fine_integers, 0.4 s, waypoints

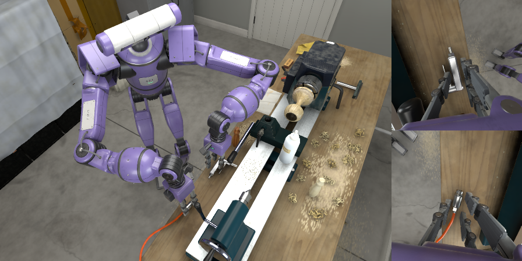R 655 17 41, 15 9 -98, 84 51 17, 30. L 513 193 44, 10 -7 -99, -77 -64 -3, 31. Camera 1079 -7 1050, -60 13 -79, 28 96 -6
65487,1731,4080,14992,26559,2329,3026,51270,19317,4414,28164,-13283,1913,3095

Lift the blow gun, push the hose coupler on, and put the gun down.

65835,1911,2091,15001,26548,2328,3025,51295,19306,2457,28154,-13287,1929,3094
